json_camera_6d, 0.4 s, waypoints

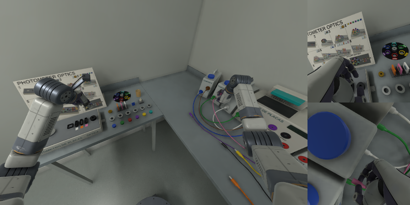R 470 -47 762, -18 -14 97, 28 94 19, 0, tips 18 38 105, 18 59 108, 7 45 62, -10 43 56, -22 41 51. L -340 12 553, 22 57 79, 67 50 -54, 13, tips 17 -27 106, 17 -67 108, 7 -43 74, -10 -40 66, -22 -39 60. Base. Head 0 43. Camera 581, 0 -73 -68
{"right": {"position": [0.470, -0.047, 0.762], "rotation": [0.943, -0.307, 0.130, 0.280, 0.941, 0.190], "gripper": 0.000, "thumb": [0.018, 0.038, 0.105], "index": [0.018, 0.059, 0.108], "middle": [0.007, 0.045, 0.062], "ring": [-0.010, 0.043, 0.056], "little": [-0.022, 0.041, 0.051]}, "left": {"position": [-0.340, 0.012, 0.553], "rotation": [0.709, -0.652, 0.271, 0.671, 0.503, -0.545], "gripper": 0.013, "thumb": [0.017, -0.027, 0.106], "index": [0.017, -0.067, 0.108], "middle": [0.007, -0.043, 0.074], "ring": [-0.010, -0.040, 0.066], "little": [-0.022, -0.039, 0.060]}, "base": [0.000, 0.000, 0.000], "head": [0.000, 0.750]}

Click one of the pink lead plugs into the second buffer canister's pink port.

{"right": {"position": [0.477, -0.051, 0.764], "rotation": [0.947, -0.294, 0.131, 0.269, 0.946, 0.183], "gripper": 0.000, "thumb": [0.022, 0.064, 0.084], "index": [0.025, 0.030, 0.083], "middle": [0.007, 0.045, 0.062], "ring": [-0.011, 0.042, 0.056], "little": [-0.021, 0.041, 0.051]}, "left": {"position": [-0.340, 0.012, 0.553], "rotation": [0.709, -0.652, 0.271, 0.671, 0.503, -0.545], "gripper": 0.013, "thumb": [0.017, -0.027, 0.106], "index": [0.018, -0.067, 0.107], "middle": [0.007, -0.044, 0.074], "ring": [-0.010, -0.040, 0.066], "little": [-0.021, -0.039, 0.060]}, "base": [0.000, 0.000, 0.000], "head": [0.000, 0.750]}
